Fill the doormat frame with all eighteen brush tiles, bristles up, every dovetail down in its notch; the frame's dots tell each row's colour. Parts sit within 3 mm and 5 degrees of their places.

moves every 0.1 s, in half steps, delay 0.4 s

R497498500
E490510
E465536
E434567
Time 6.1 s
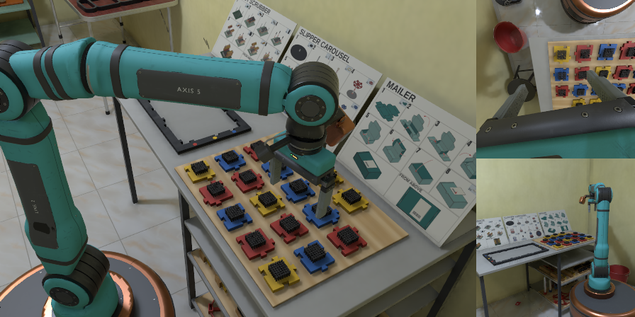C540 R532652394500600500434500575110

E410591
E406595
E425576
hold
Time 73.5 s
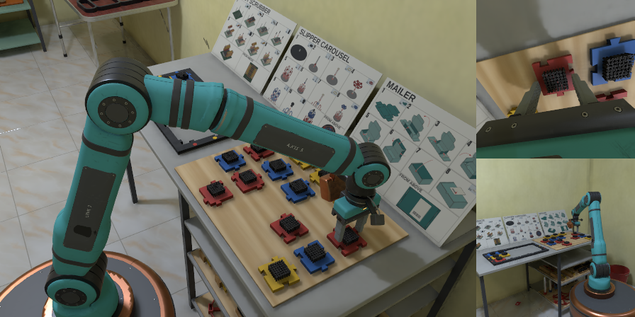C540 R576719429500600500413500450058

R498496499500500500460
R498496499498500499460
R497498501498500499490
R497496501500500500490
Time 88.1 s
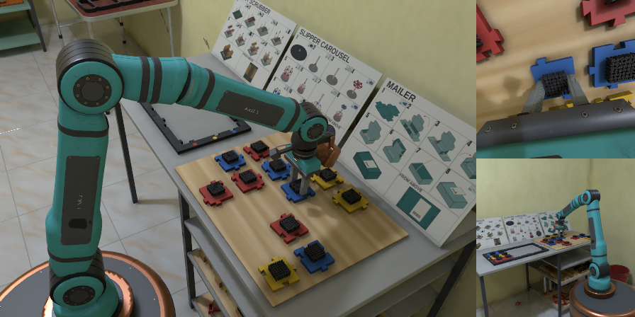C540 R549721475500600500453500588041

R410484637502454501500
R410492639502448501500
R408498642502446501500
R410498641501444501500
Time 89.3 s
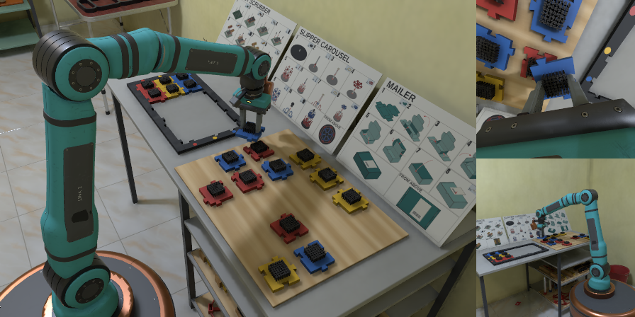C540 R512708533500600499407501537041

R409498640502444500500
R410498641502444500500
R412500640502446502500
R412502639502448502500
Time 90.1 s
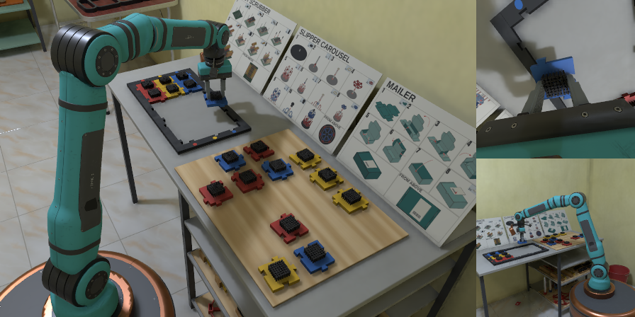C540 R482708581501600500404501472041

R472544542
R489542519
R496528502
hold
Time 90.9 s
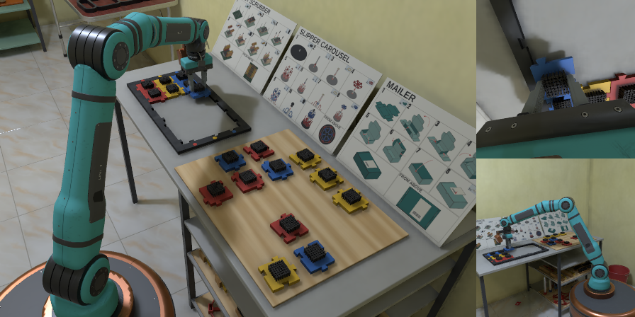C540 R465717608500600499414500449041

hold
R502496497
hold
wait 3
R499498497
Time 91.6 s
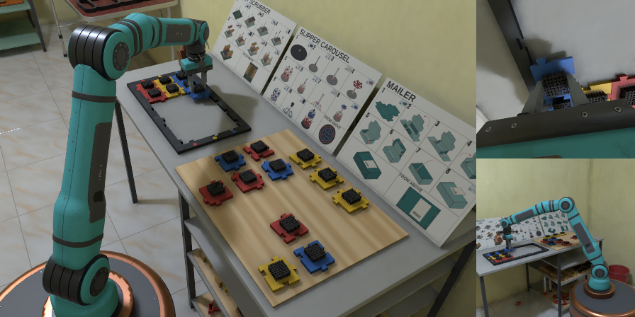C540 R465718608500600500414500449041

R499500497
R499504497
R501506498
R501510498
R499510497
R499510497
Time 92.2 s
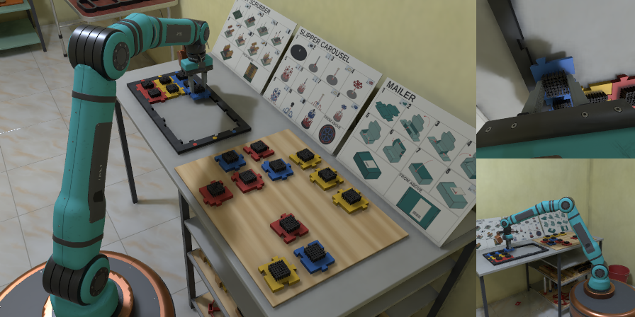C540 R466718608500600500414500449041

R499510497
R499510497
hold
hold
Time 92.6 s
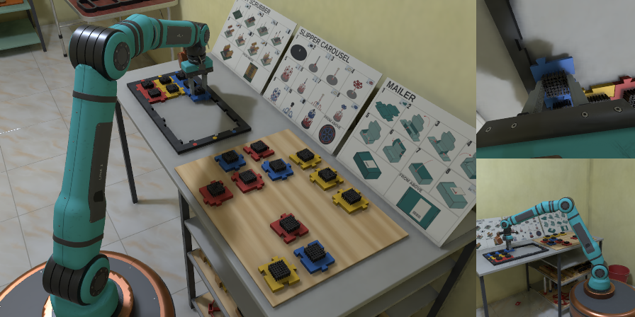C540 R466721608500600500414500449041

R499496497500500500500
hold
hold
hold
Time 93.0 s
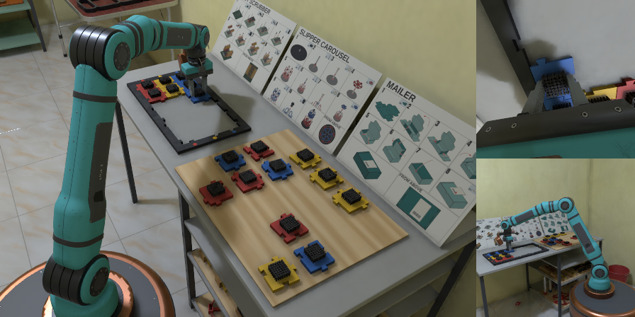C540 R466722608500600500414500449041

hold
R499496497500500500517
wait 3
R501488498
R502468497
R506448478
R517438440
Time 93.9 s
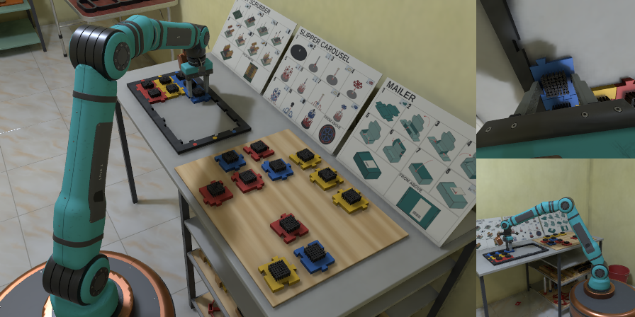C540 R465722608500600500414500449058

R528444401
R541460368
R546476351500502500500
R549490343
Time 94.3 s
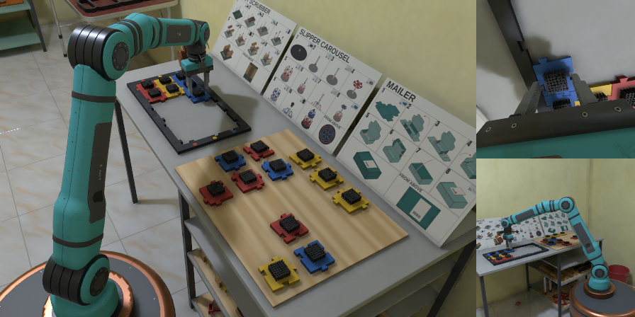C540 R466717606500600500414500449058

R548494340
R547498340
R548498341498502499500
R548498341
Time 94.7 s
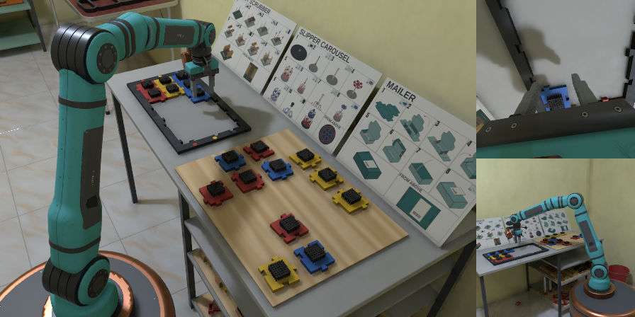C540 R473711584500600500414500449058

R549498339
R548498339500502500500
R550498340
R549498341
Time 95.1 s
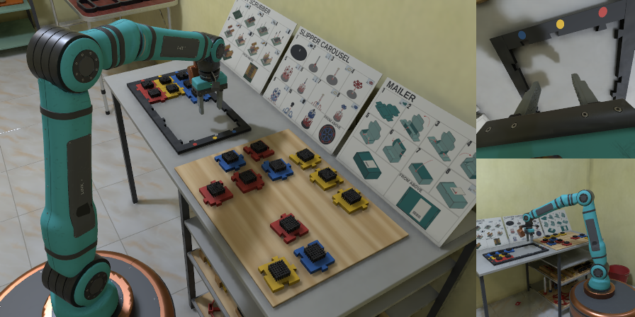C540 R481711557500600500413500450058

R548498341498502499500
R549498339
R548498339
R550498340498502499500
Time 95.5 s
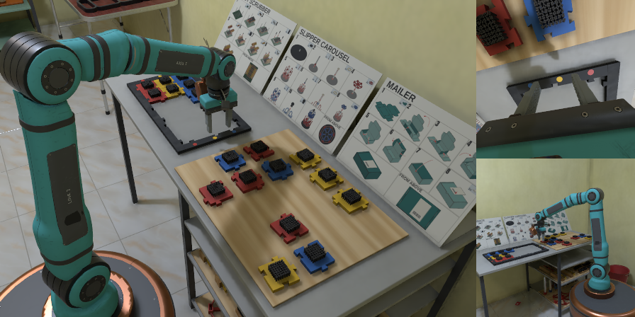C540 R490711530500600501413500451058

R548498342
R549498340
R548498340496502498500
R548498340
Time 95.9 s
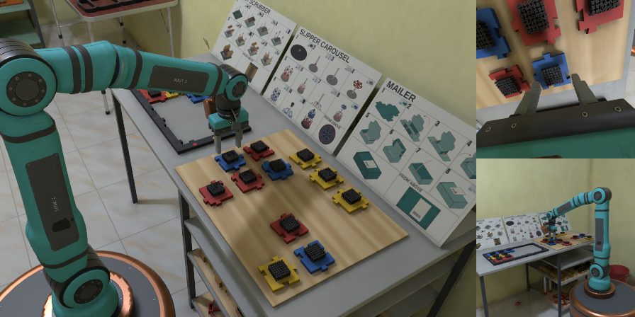C540 R498711503500600501412500452058

R550498340
R549498340498502499500
R549498340
R549498340
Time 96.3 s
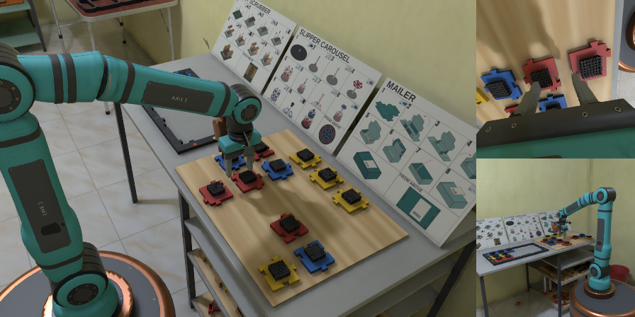C540 R506711476500600501412501453058

R548498340496502500500
R548498340
R547498346
R545500357498502499500
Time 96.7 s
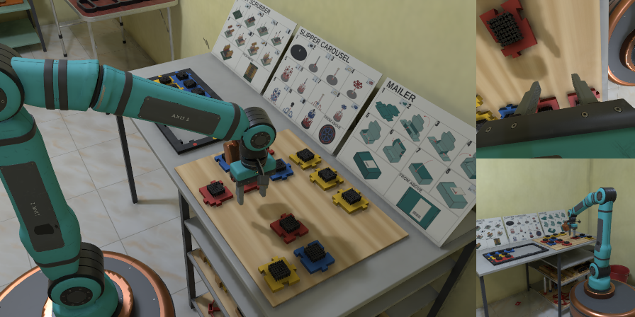C540 R515711449500600502411501453058

R538502373
R533504391
R526508413
R520512434
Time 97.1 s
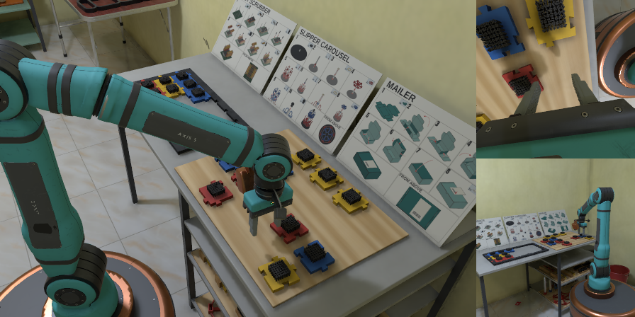C540 R523711423500600501411500454058

R513512457
R505508476
hold
R499498497
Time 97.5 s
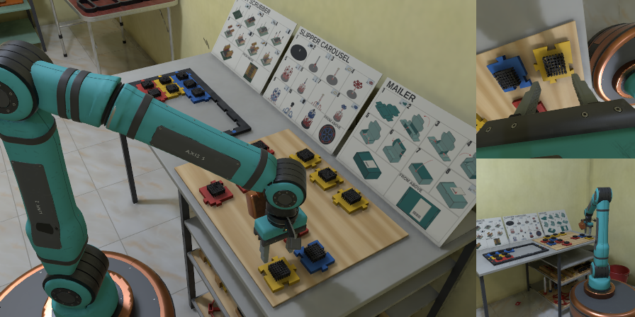C540 R528712406500600501411501455058

hold
hold
hold
hold
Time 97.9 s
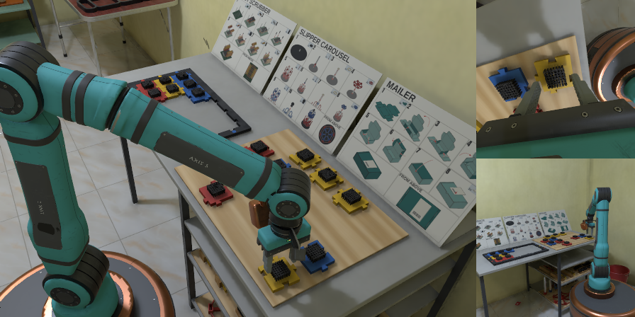C540 R530714401500600501411500455058

R496498503
hold
hold
R497496501
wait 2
R497516501
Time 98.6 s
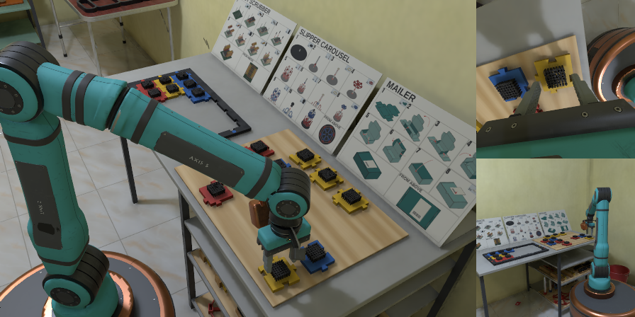C540 R530714401500600500411500455058

R497534501
R497542501
R497534501
R497520501
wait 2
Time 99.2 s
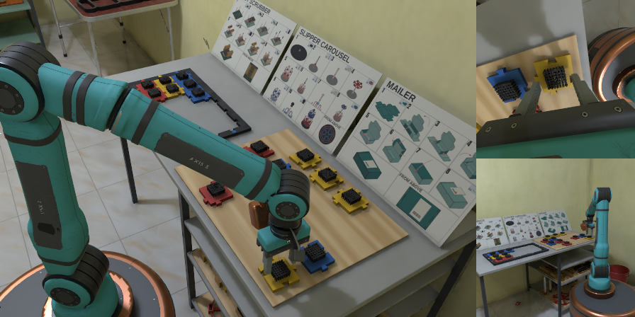C540 R530716401500600500411500455058

R498498499500502500460
R498498499500502500460
R498498499498500499460
R497498501498500499490
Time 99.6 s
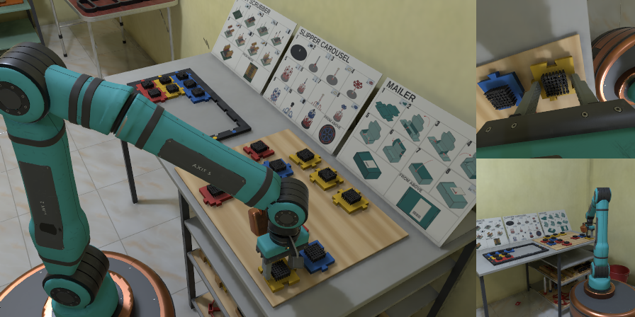C540 R530721401500600500411500455058

R497498501500500500490
R497498501500500500490
hold
hold
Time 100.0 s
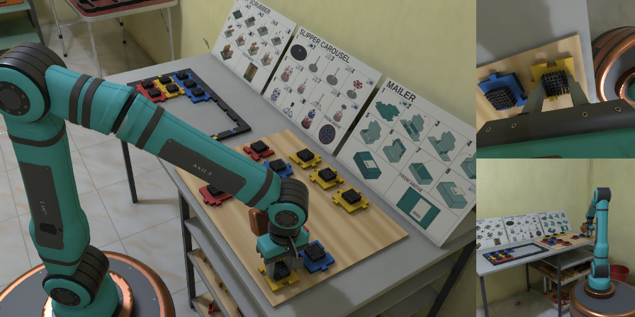C540 R530721401500600500410500455041

hold
hold
R497474501
R494452508
R482432540
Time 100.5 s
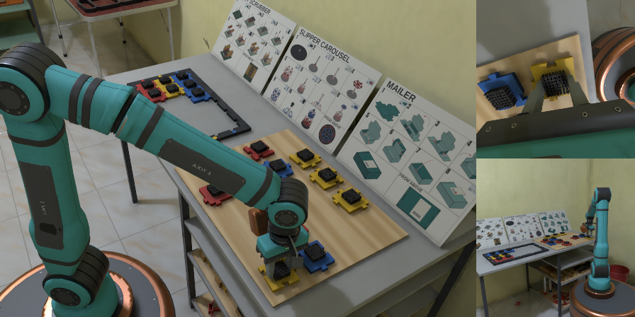C540 R530721401500600500411500455041

R466430577
R452446615
R441466636
R437484649502498501500
R435492653
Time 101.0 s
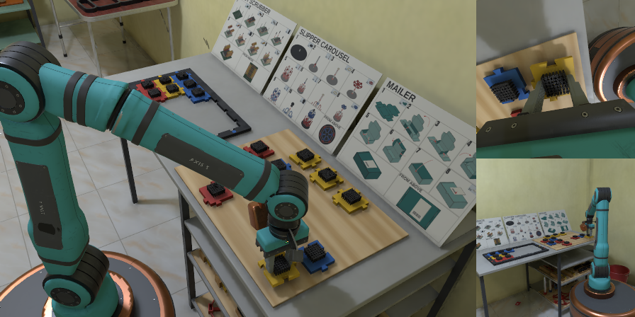C540 R529717402500600500411500455041

R434496655
R433498654503498499500
R435498655
R434498655502498501500
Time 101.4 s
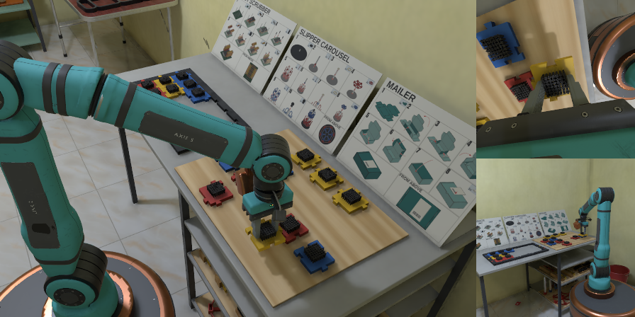C540 R521708421500600499411500455041

R436498656504498502500
R436498656
R435498656504498502500
R435498655502498501500
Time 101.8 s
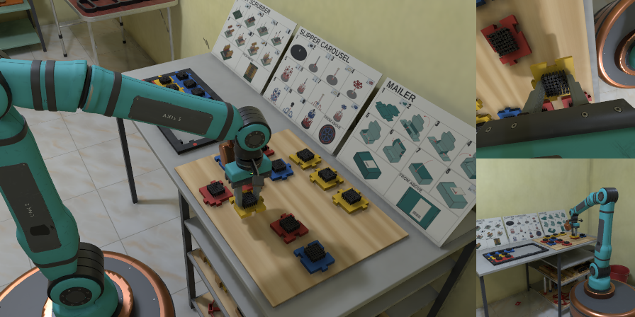C540 R509708451501600499411500454041

R434498655
R434500655502498501500
R435500653
R436500654504496502500
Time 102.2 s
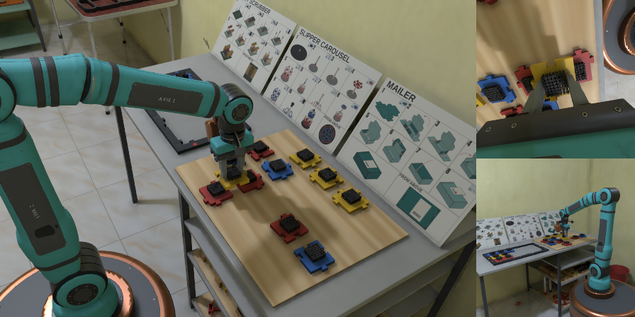C540 R500708474500600499411500454041

R435498654
R436498656
R435498656502498501500
R434500656
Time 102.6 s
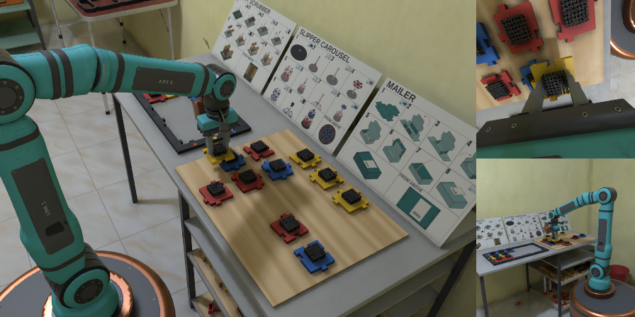C540 R488708504501600499412500453041

R434500656
R436500655502498501500
R436498654
R436498654
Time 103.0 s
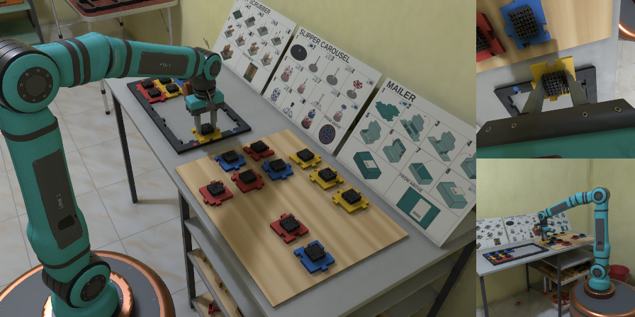C540 R478708527500600499413500451041

R437498655
R439502651502498501500
R442506642
R447512629
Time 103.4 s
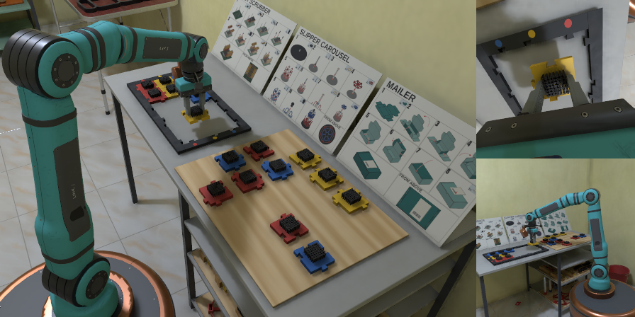C540 R466708557500600499413500450041

R457524605
R468536579
R482544547
R492544521
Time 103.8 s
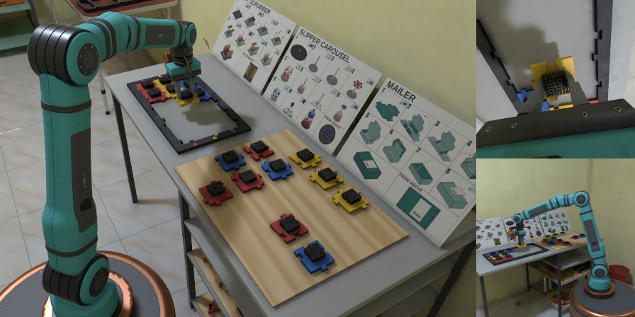C540 R456708582500600499414500450041

R497530505
hold
hold
hold
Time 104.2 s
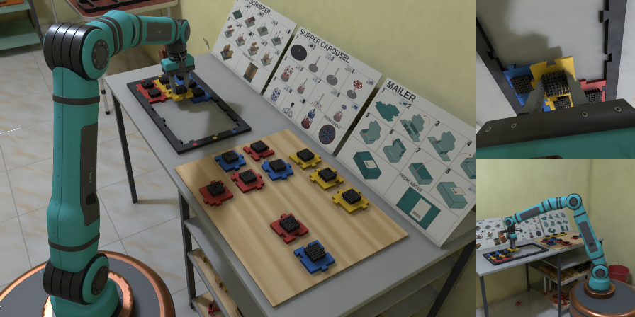C540 R449714598500600499414500449041

hold
hold
hold
R503496495
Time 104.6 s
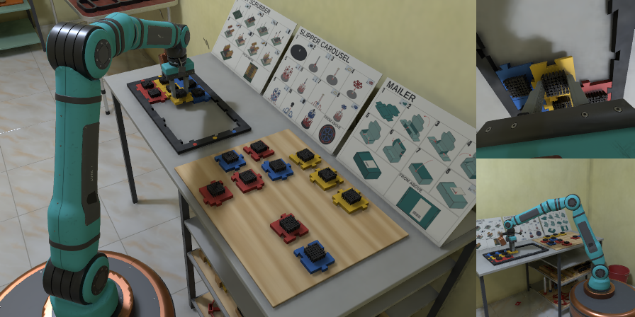C540 R449718599500600500414500449041

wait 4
R499498497
R499500497
R499502497
R499506497
R499508497
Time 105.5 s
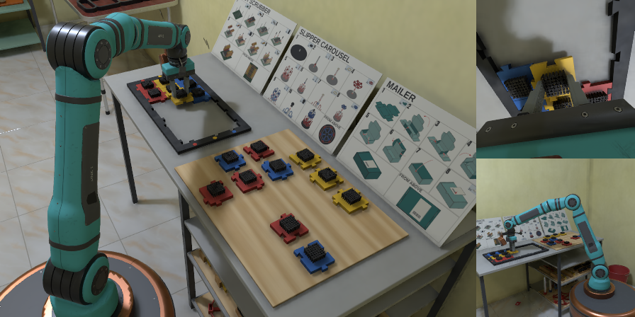C540 R449718598500600500414500449041

R499510497
R499512497
R501512498
R501510498
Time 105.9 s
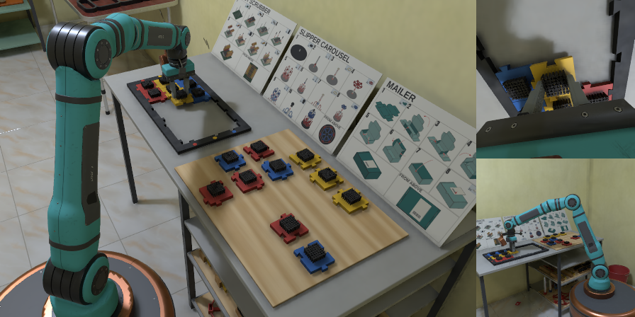C540 R449719598500600500414500449041

hold
hold
R499500497500500500517
hold
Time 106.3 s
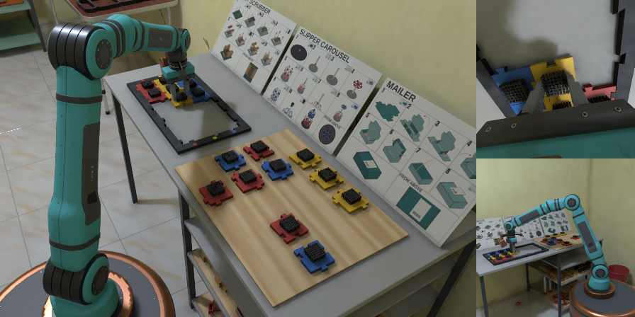C540 R449722598500600500414500449041

hold
hold
hold
R499480497
